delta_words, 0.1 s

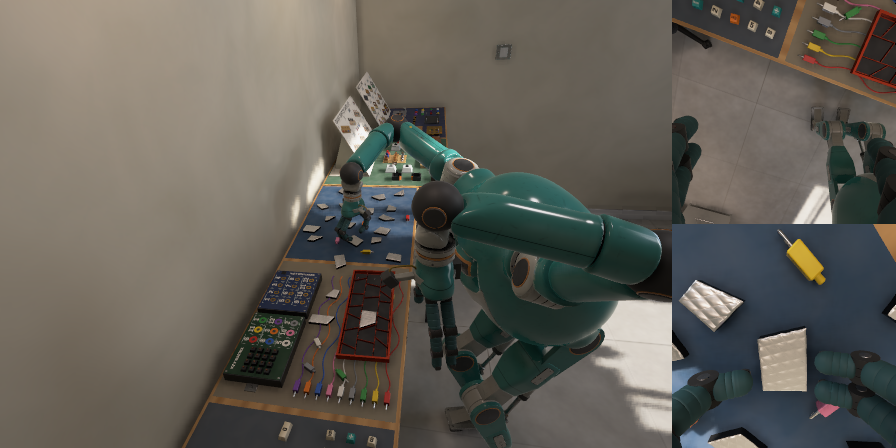R 4 760 1164, -1 100 -1, -77 -1 -64, 42, tips 0 -30 129, 12 29 131, -12 29 131. L 121 520 500, 0 100 0, -9 0 100, 126, tips 0 75 145, 12 -74 147, -12 -74 147. Base. Camera 786, -4 52 85, 100 8 0

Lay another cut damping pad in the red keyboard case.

R left 1 down 14 away 1 open 1t500500500i500500500m500500500 L right 0
